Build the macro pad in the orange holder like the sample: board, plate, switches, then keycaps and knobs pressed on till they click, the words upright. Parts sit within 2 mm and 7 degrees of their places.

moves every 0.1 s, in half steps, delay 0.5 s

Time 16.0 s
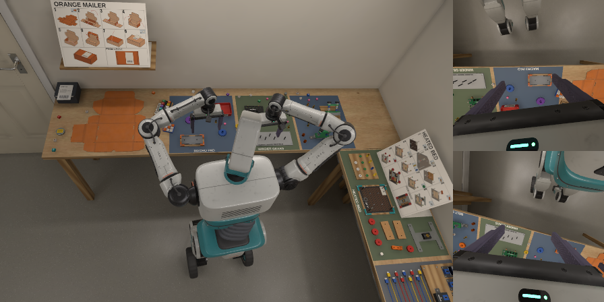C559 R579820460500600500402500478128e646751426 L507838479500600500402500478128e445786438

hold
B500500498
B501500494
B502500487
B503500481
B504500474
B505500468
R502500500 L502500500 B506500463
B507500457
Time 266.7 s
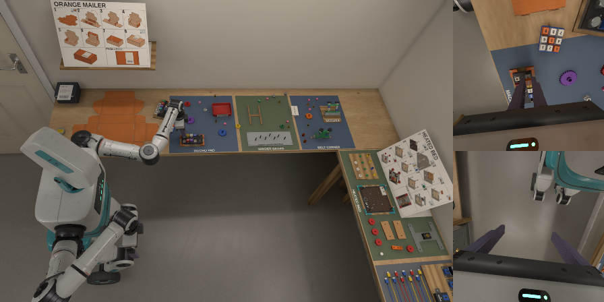C559 R440835333500600500490500599128e398767271 L476886502514599501491500600017e442824430

L500506500
L500510500
L498516500
L498518500
L500514500
L500510500
L500508500
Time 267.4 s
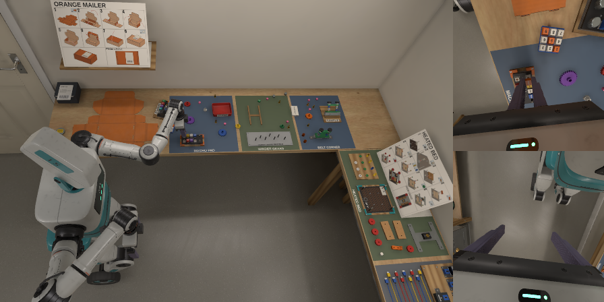C559 R440835333500600500490500599128e398767271 L476887502514599501491500600017e442825430

hold
hold
L500504500500500502510
L500504500500500502506
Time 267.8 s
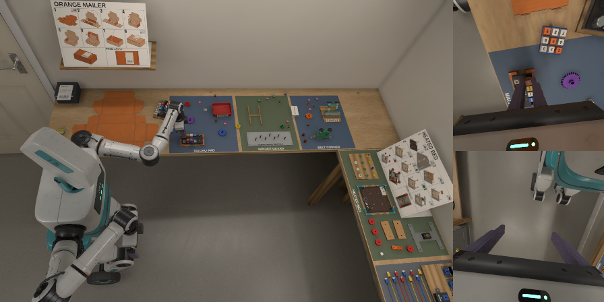C559 R440835333500600500490500599128e398767271 L476890502514599501491500600017e442827430

hold
hold
hold
hold
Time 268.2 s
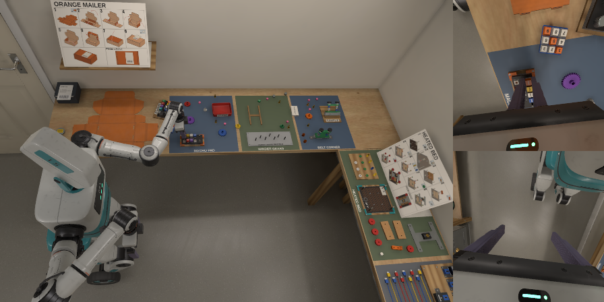C559 R440835333500600500490500599128e398767271 L476890502514599501491500600017e442827430

L500494500499500504500
L500488500498500511500
L500482500499500516500
L500480500499500518500
L500484500499500514500
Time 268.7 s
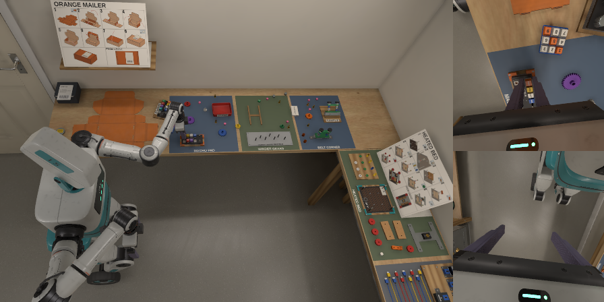C559 R440835333500600500490500599128e398767271 L476891502514599501491500600023e442827430

L500492502
hold
hold
L500500500500500500477
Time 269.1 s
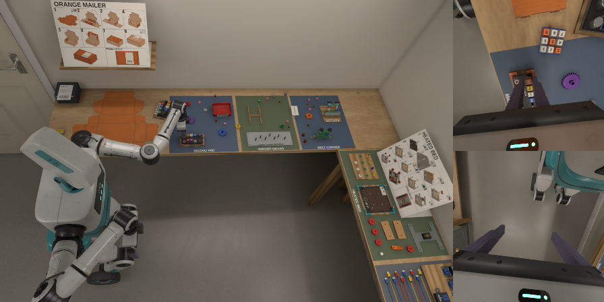C559 R440835333500600500490500599128e398767271 L476888502504600501491500600023e443826433

hold
hold
hold
hold
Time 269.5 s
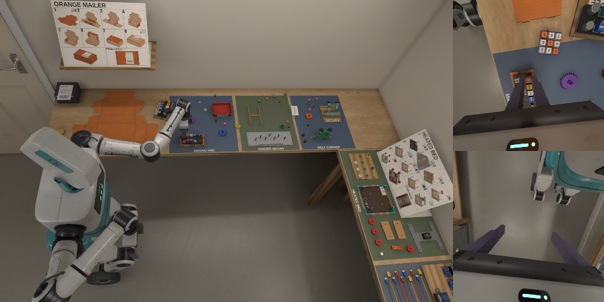C559 R440835333500600500490500599128e398767271 L476886502500600500491500600023e443825435

hold
L500504500
L500510500
L500518498
L500522498
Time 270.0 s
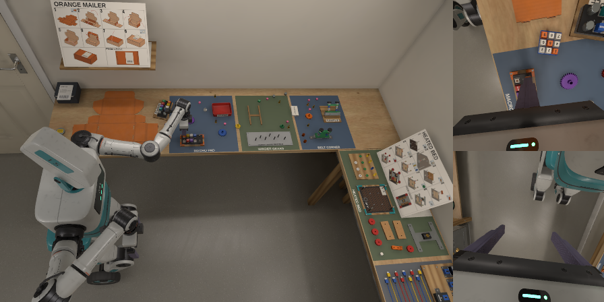C559 R440835333500600500490500599128e398767271 L476886502500600500491500600000e443825435

L500524500
L500530500
L500532498
L500532498
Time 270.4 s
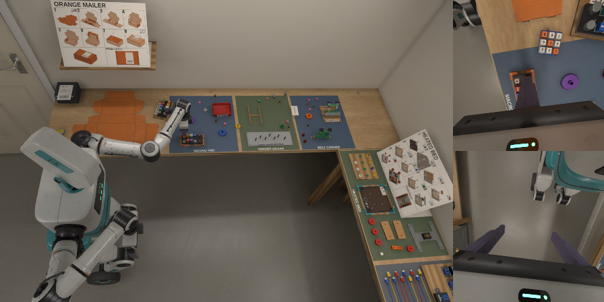C559 R440835333500600500490500599128e398767271 L476888502500600500491500600000e443826435

hold
hold
L500514500
L500498500498500500527
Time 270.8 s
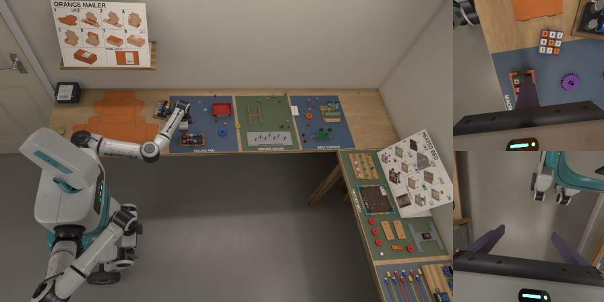C559 R440835333500600500490500599128e398767271 L476889502500600501491499600000e443827435

L500484498
L498472498
L488470502500496500500e501478496
L474476505500490500500
L446486506500480500500
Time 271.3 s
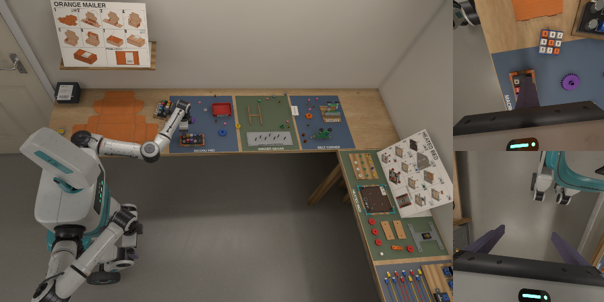C559 R440836333500600500490500599128e398767271 L476888502500600500491500600000e443827435

L416494510500470500500
L393500514500462502500
L381500516500458502500
L375500515498456502500e501500504
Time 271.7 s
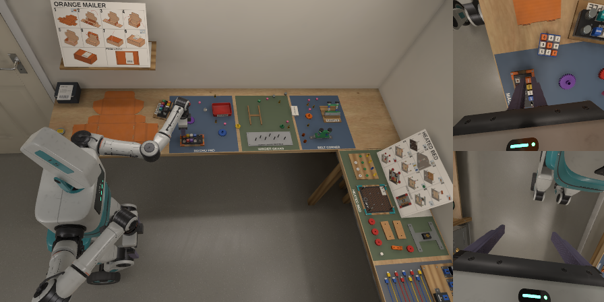C559 R440835333500600500490500599128e398767271 L473883502500600500488500599027e443823434

L373502516498456502500e503496514
L373502518500456502500
L373500518500456502500
L373500518500454502500
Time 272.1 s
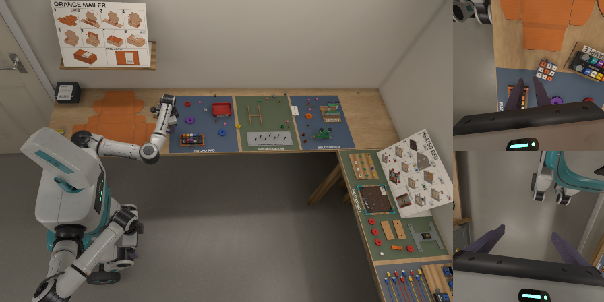C559 R440835333500600500490500599128e398767271 L451882505501600501461500592027e442825431

L373500516498454502500
L375500515498456502500
L375500517500456502500
L375500517500456502500
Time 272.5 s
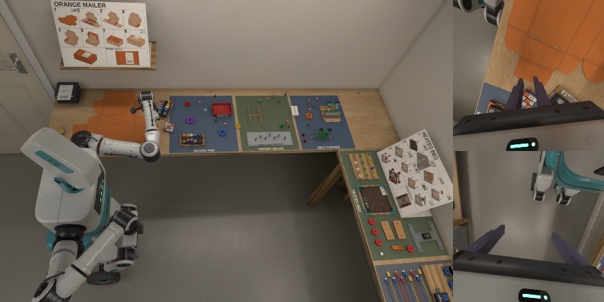C559 R440835333500600500490500599128e398767271 L424882508501600501433500574027e443824436

L375500515500456502500
L375502515500456502500
L376500513500456502500
L377500507500456502500
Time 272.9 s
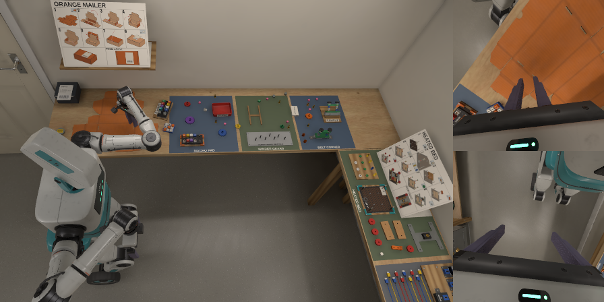C559 R440835333500600500490500599128e398767271 L396882512500600500412500547027e442824454

L381500496500456502500
L387500472500458500500
L395500449500458500500
L400500431500458502500
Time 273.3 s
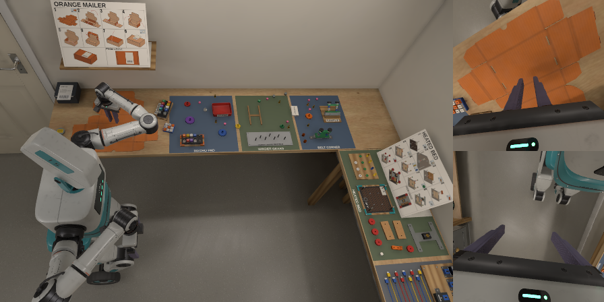C559 R440835333500600500490500599128e398767271 L368882515500600500401500514027e433822479

L402500425500460502500
L402500421498460502500
L402500421498460502500
L402500421498460502500
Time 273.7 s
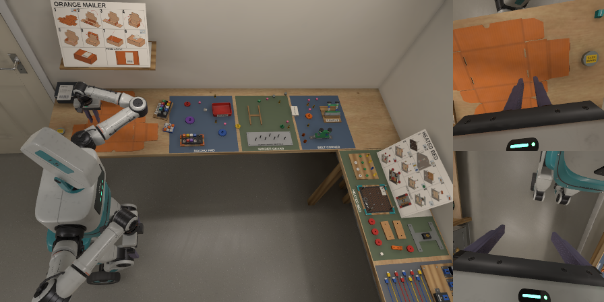C559 R440835333500600500490500599128e398767271 L343882510501600500402501481027e416820499

L402500421500460500500
L406500424500462500500
L416500430498464502500
L437504447498472502500
